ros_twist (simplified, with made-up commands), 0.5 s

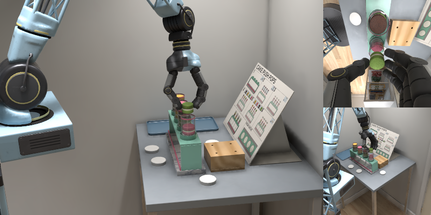R 587 21 246, -4 -27 -96, 96 -27 4, 36, tips 0 -31 176, 30 26 178, 0 28 178, -30 27 178. Base. Camera -35 -1367 761, 34 88 -33, 93 -37 -4

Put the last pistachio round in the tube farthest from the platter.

twist: {linear: {x: -0.001, y: 0.003, z: -0.040}, angular: {x: 0.00, y: 0.00, z: 0.00}}
gripper: {position: 0.033}
thumb: {thumb_x: 0.000, thumb_y: -0.002, thumb_z: 0.001}
index: {index_x: 0.000, index_y: 0.000, index_z: 0.000}
middle: {middle_x: 0.000, middle_y: 0.002, middle_z: 0.001}
ring: {ring_x: 0.000, ring_y: 0.000, ring_z: 0.000}
cmd_vel: {linear: {x: 0.000, y: 0.000}, angular: {z: 0.000}}
